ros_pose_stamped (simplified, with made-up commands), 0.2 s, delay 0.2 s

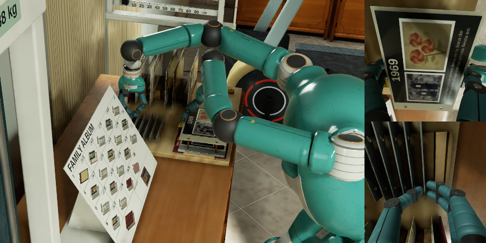R 597 -353 47, -1 0 -100, 96 -29 -1, 6, tips 0 -12 145, 12 11 147, -12 11 147. L 354 -241 64, 1 1 -100, -96 29 -1, 126, tips 0 83 140, 12 -82 141, -12 -82 141. Base. Camera 691 1389 1104, -13 -84 -53, -99 12 5
right_pose: {position: {x: 0.5967, y: -0.3528, z: 0.0469}, orientation: {x: -0.802, y: -0.598, z: 0.004, w: 0.003}}
right_gripper: {position: 0.0056}
right_thumb: {thumb_x: 0.0000, thumb_y: -0.0120, thumb_z: 0.1454}
right_index: {index_x: 0.0115, index_y: 0.0106, index_z: 0.1467}
right_middle: {middle_x: -0.0115, middle_y: 0.0108, middle_z: 0.1467}
left_pose: {position: {x: 0.3544, y: -0.2412, z: 0.0636}, orientation: {x: -0.595, y: 0.804, z: 0.000, w: 0.006}}
left_gripper: {position: 0.1261}
left_thumb: {thumb_x: 0.0000, thumb_y: 0.0827, thumb_z: 0.1404}
left_index: {index_x: 0.0115, index_y: -0.0817, index_z: 0.1410}
left_middle: {middle_x: -0.0115, middle_y: -0.0816, middle_z: 0.1412}
base: {forward: 0.0000, left: 0.0000, turn_left: 0.000}

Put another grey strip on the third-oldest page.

right_pose: {position: {x: 0.5966, y: -0.3529, z: 0.0444}, orientation: {x: -0.802, y: -0.597, z: 0.004, w: 0.002}}
right_gripper: {position: 0.0000}
right_thumb: {thumb_x: 0.0000, thumb_y: -0.0070, thumb_z: 0.1454}
right_index: {index_x: 0.0115, index_y: 0.0041, index_z: 0.1468}
right_middle: {middle_x: -0.0115, middle_y: 0.0041, middle_z: 0.1469}
left_pose: {position: {x: 0.3540, y: -0.2411, z: 0.0558}, orientation: {x: -0.595, y: 0.804, z: -0.001, w: 0.006}}
left_thumb: {thumb_x: 0.0000, thumb_y: 0.0703, thumb_z: 0.1454}
left_index: {index_x: 0.0115, index_y: -0.0724, index_z: 0.1449}
left_middle: {middle_x: -0.0115, middle_y: -0.0729, middle_z: 0.1452}
base: {forward: 0.0000, left: 0.0001, turn_left: 0.000}
